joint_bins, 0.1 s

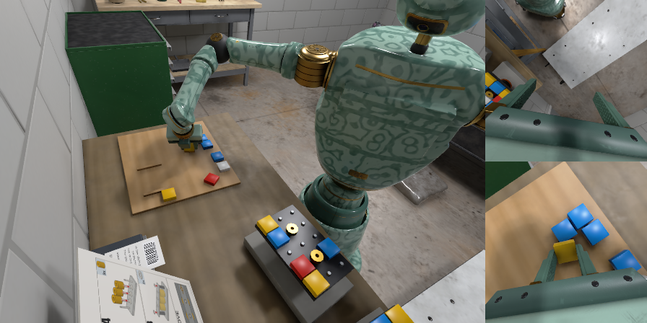R joints 93 93 -105 102 118 -116 20, 275 -578 34, -42 -18 -89, -46 88 5, 37. L joints 104 58 -71 94 -145 145 159, 506 355 257, 0 0 -100, 0 100 0, 110. Torso joints 262. Base. Camera 882 -148 625, -70 -25 -67, -40 91 7

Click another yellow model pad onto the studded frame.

129 130 133 131 134 119 133 0 128 128 128 128 128 128 128 255 128 128 128 128
